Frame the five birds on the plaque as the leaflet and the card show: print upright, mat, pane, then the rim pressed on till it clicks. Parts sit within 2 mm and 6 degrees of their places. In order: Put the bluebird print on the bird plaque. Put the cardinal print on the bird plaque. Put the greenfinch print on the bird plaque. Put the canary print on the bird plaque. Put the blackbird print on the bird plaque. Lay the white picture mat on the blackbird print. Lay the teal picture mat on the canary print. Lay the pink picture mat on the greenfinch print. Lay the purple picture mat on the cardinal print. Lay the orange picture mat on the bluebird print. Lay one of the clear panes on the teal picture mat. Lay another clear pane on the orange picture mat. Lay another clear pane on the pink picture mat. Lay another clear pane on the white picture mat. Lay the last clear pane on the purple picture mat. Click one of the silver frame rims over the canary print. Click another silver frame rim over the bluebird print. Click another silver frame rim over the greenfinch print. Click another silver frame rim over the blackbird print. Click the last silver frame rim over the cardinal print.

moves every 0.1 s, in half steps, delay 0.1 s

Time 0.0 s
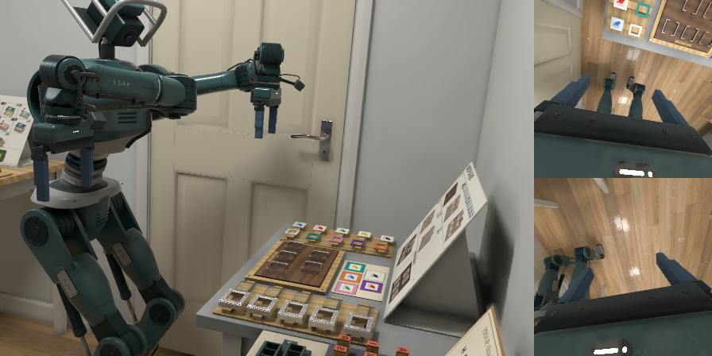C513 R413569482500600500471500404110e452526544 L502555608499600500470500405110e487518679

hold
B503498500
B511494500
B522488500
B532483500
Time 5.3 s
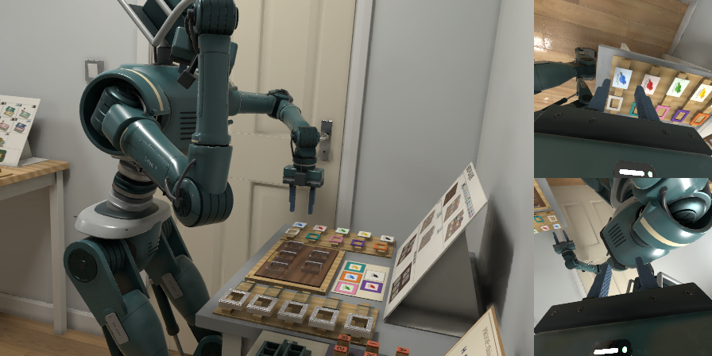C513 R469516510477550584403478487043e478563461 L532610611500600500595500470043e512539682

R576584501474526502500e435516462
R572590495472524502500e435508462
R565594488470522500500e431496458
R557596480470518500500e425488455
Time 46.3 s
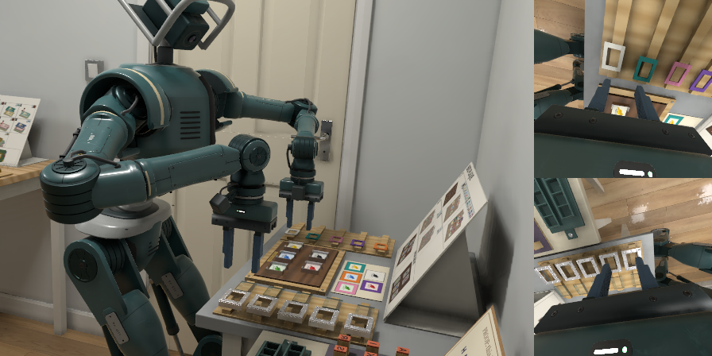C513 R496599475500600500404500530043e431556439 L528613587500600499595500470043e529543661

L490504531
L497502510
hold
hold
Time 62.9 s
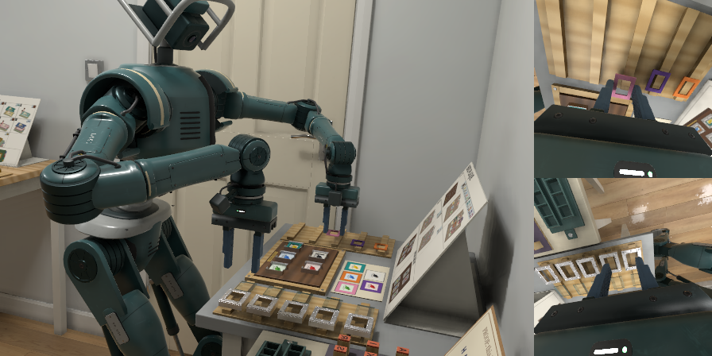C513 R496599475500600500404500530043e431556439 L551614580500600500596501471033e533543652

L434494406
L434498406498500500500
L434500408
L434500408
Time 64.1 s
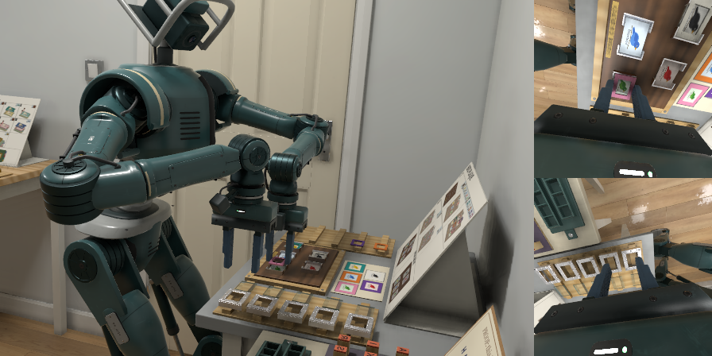C513 R496599475500600500404500530043e431556439 L514615527500600501596501470033e534550599

hold
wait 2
L500504502
L500510500
L500512500
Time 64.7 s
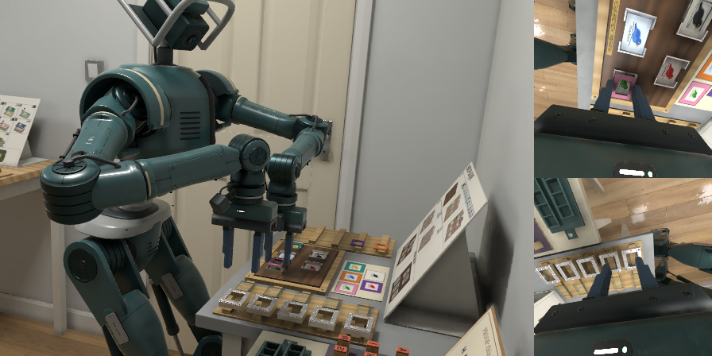C513 R496599475500600500404500530043e431556439 L513616527500600500596500470033e534550598

L500512500
L500510500
L500508500
L500506500
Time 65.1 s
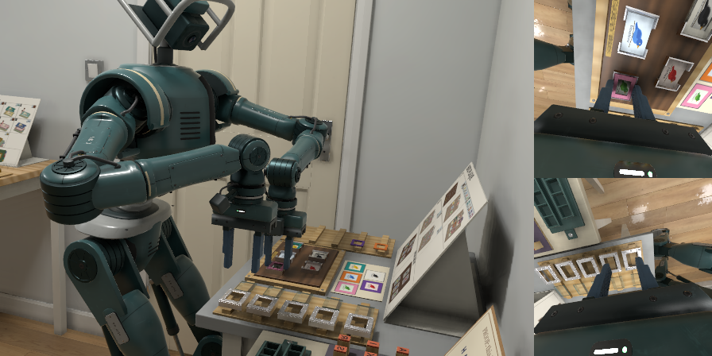C513 R496599475500600500404500530043e431556439 L514618527500600500596500470033e533552598

L500504500
hold
hold
L500500500500500500510
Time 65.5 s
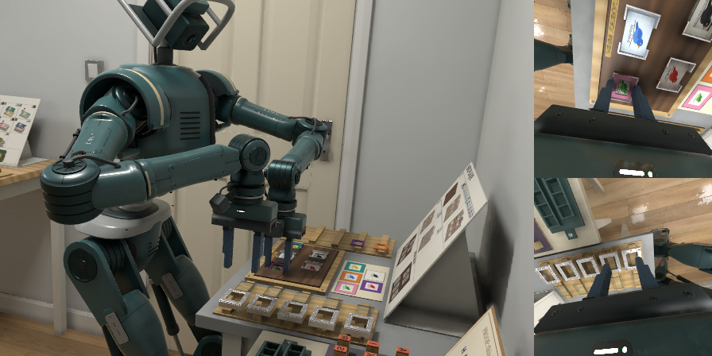C513 R496599475500600500404500530043e431556439 L513619527500600500596500470033e533552598

hold
hold
hold
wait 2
L500488500
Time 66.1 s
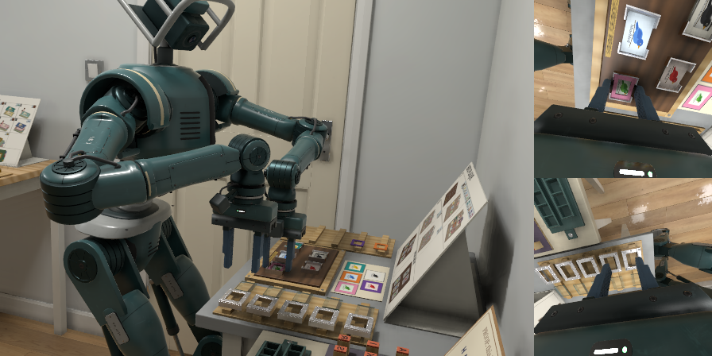C513 R496599475500600500404500530043e431556439 L513619527500600500596500470043e533552598

L502474502
L515472513
L530480528
L551486549
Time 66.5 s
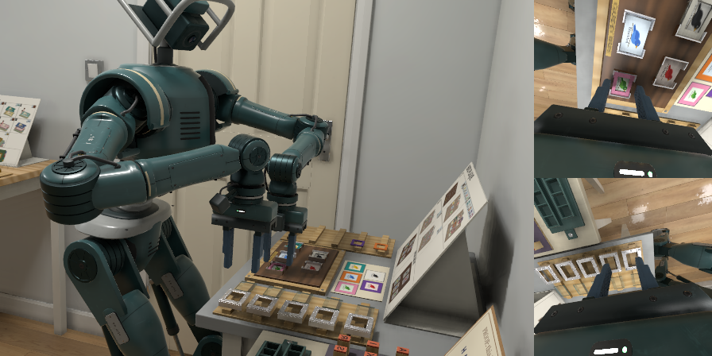C513 R496599475500600500404500530043e431556439 L515615528500600500596500470043e534550600

L566490564
L575496573
L577498575
L575500573
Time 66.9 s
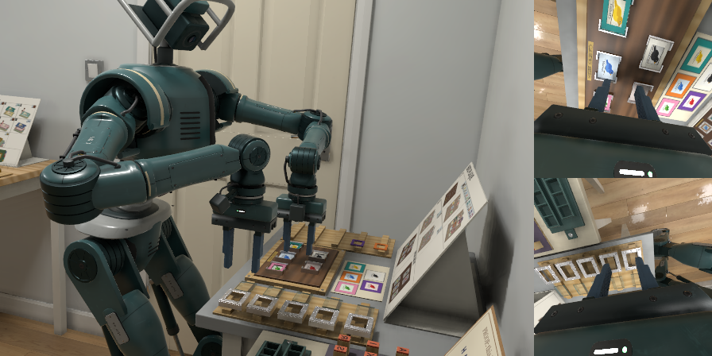C513 R496599475500600500404500530043e431556439 L528613540500600500596500470043e538547614

L575500571
L577502573
L577502573
L575502573502500500500
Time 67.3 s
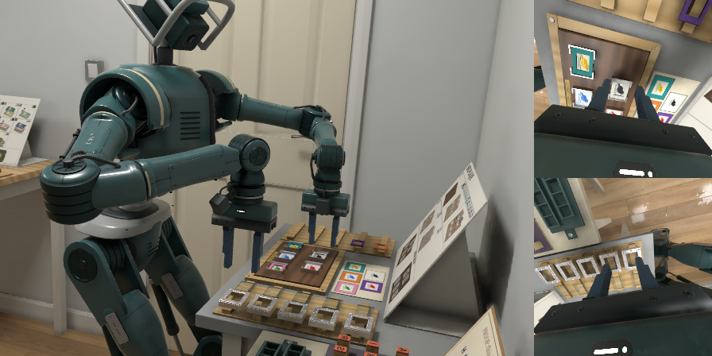C513 R496599475500600500404500530043e431556439 L544613555499600500596500470043e538546630

L573502573
L575502573
L573504571
L558504556
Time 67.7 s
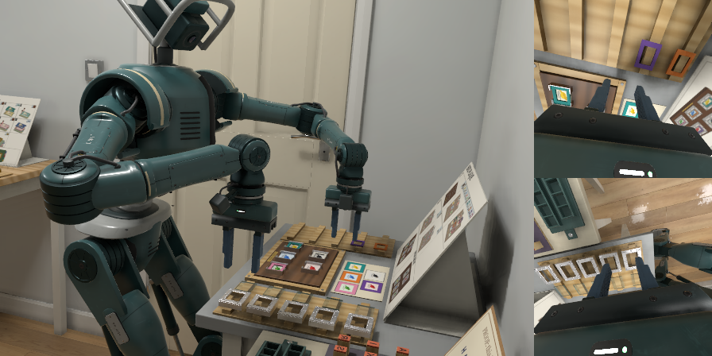C513 R496599475500600500404500530043e431556439 L560613571499600500595501470043e536545641

L541504537
L521502519
L507502508
hold
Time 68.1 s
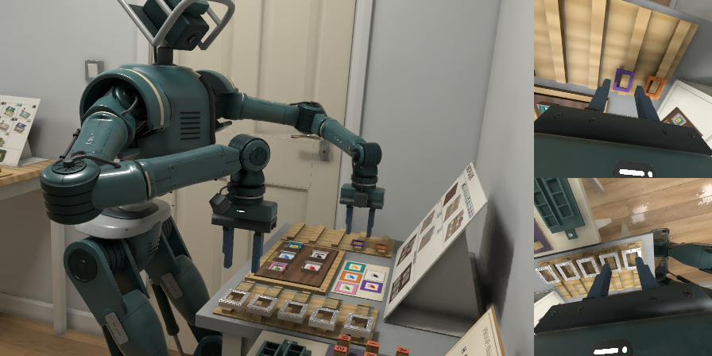C513 R496599475500600500404500530043e431556439 L569614580499600500596501470043e535545645

hold
L500508498
L500516498
L500522498
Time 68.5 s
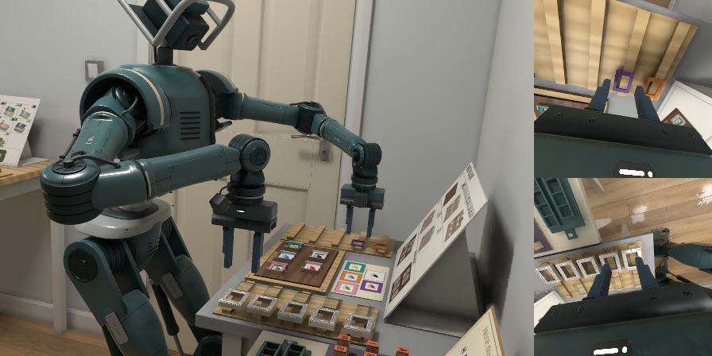C513 R496599475500600500404500530043e431556439 L569614580500600500596500470043e535545645

L500522500
L500518500
L500512500
L500508500
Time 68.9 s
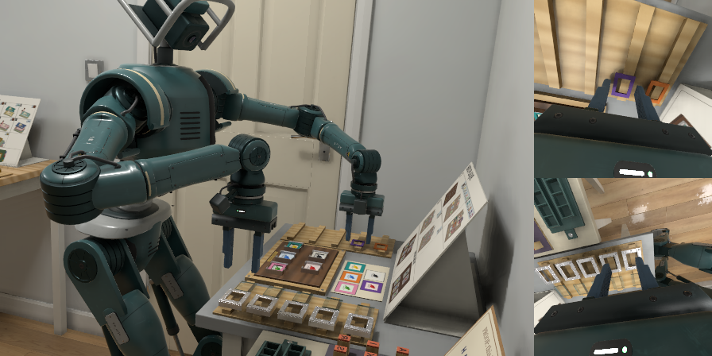C513 R496599475500600500404500530043e431556439 L569619580500600500596500470043e535547645

hold
L500502500
L500500500500500500485
hold
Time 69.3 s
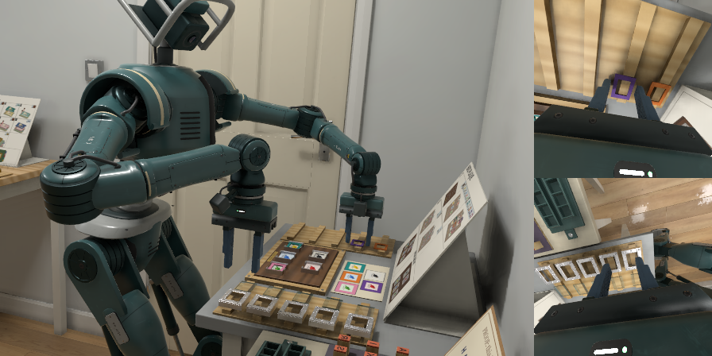C513 R496599475500600500404500530043e431556439 L569620580500600500596500470043e535547644

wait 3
L500500500500500500494
hold
hold
L500484500e502486500
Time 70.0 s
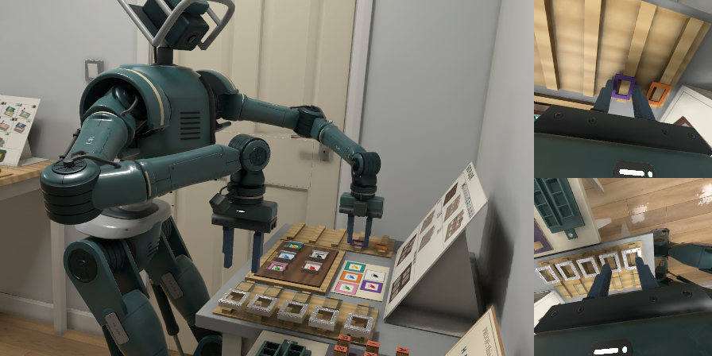C513 R496599475500600500404500530043e431556439 L569620580500600500596500470033e535548644

L498470498
L489468485
L478476469
L462482446
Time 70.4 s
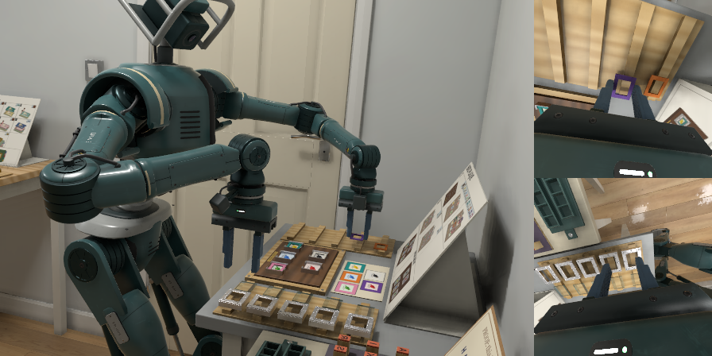C513 R496599475500600500404500530043e431556439 L567615578500600500596500470033e536545644

L451488429
L445494421
L445498419
L443500420
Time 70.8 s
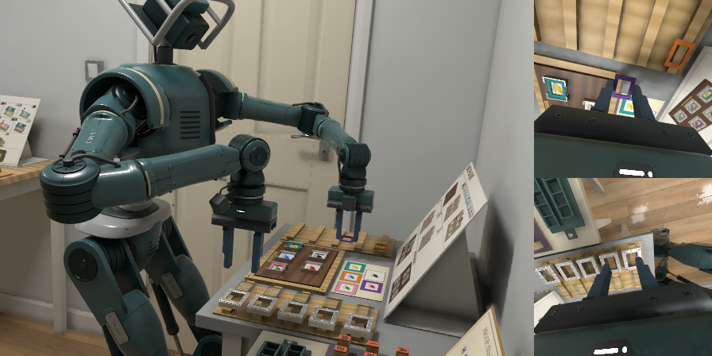C513 R496599475500600500404500530043e431556439 L557613563500600500596501470033e538544636

L443502422
L443502422
L445504421
L445506419
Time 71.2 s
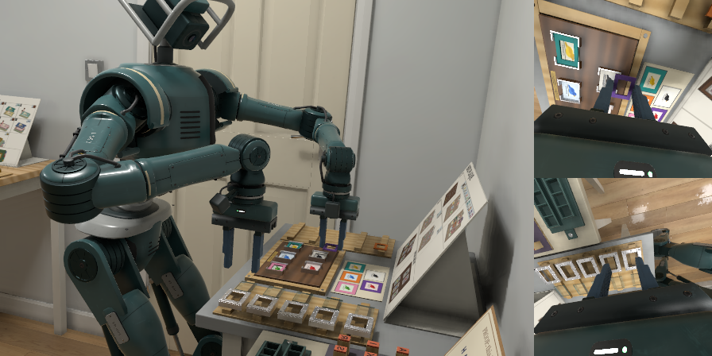C513 R496599475500600500404500530043e431556439 L545613546499600501596501470033e538546622

L445510423
L456510439
L471510460
L485508479
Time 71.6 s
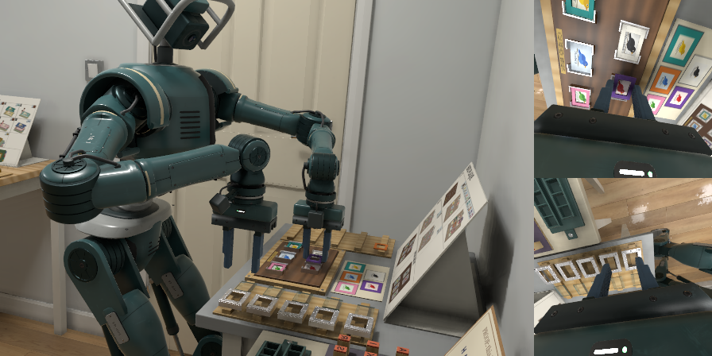C513 R496599475500600500404500530043e431556439 L535615532500600501595501470033e536548607

hold
L500500500
hold
hold
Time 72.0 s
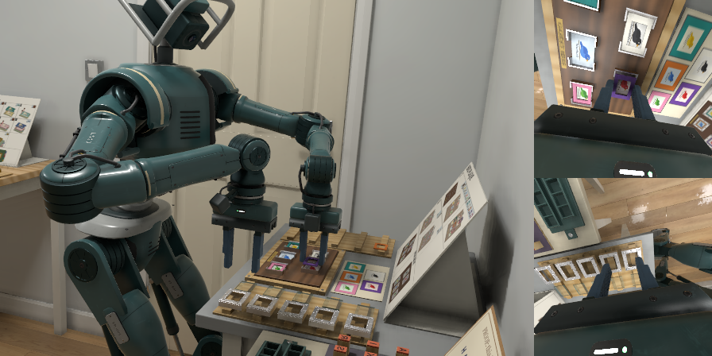C513 R496599475500600500404500530043e431556439 L534615530500600501596501470033e535549604

hold
L500502500
L502508500
L500512500
L500512500
L500510500
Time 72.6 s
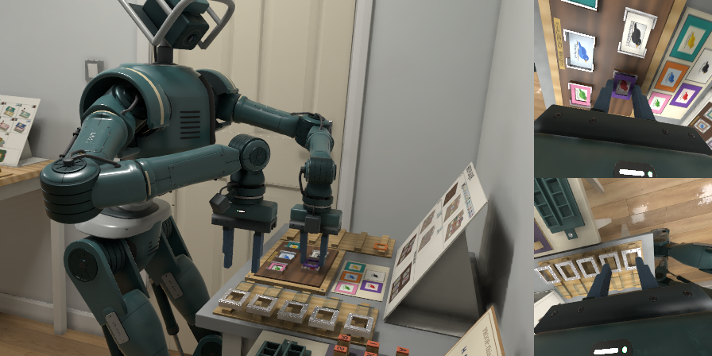C513 R496599475500600500404500530043e431556439 L534617530499600501595501470033e535550604

L500508500
L500508500
hold
L500502500
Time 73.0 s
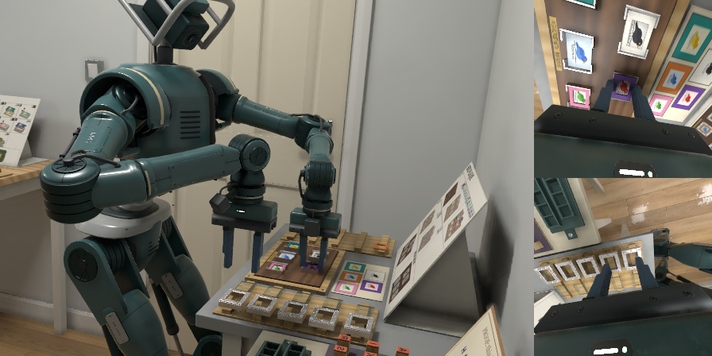C513 R496599475500600500404500530043e431556439 L534619530500600501596501470033e535551604

hold
hold
L500500500500498500510
hold
hold
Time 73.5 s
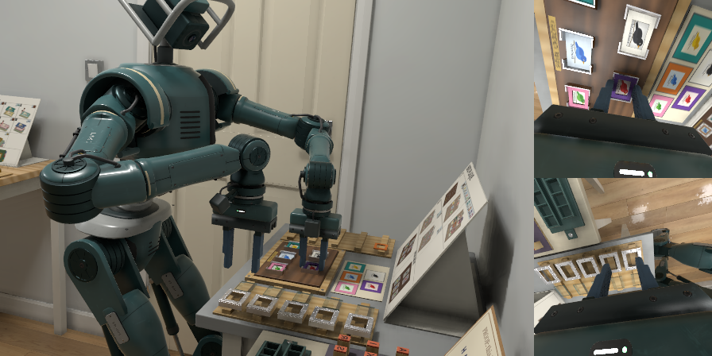C513 R496599475500600500404500530043e431556439 L534619530500600501596501471038e535551604

hold
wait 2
L500486500
L502474502
L515472513
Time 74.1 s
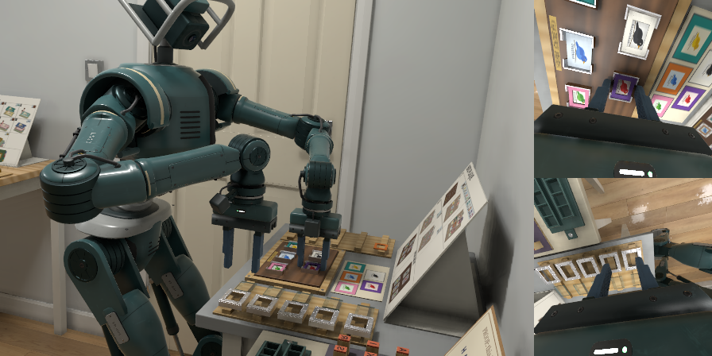C513 R496599475500600500404500530043e431556439 L534618530499600501596501471043e535550604

L532478528
L553486549
L570492564
L579496571
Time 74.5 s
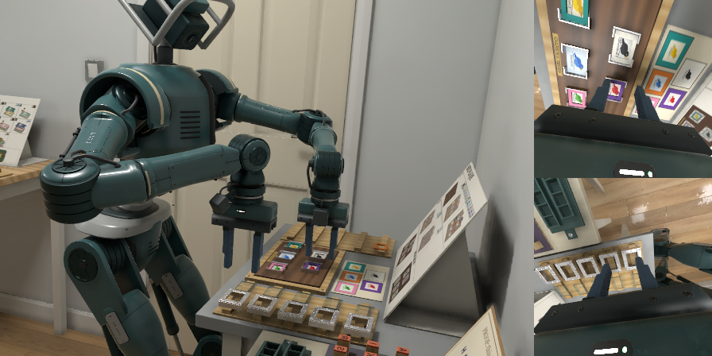C513 R496599475500600500404500530043e431556439 L540613536500600500596500471043e537547610

L581498571
L581500573
L579500573
L577502571
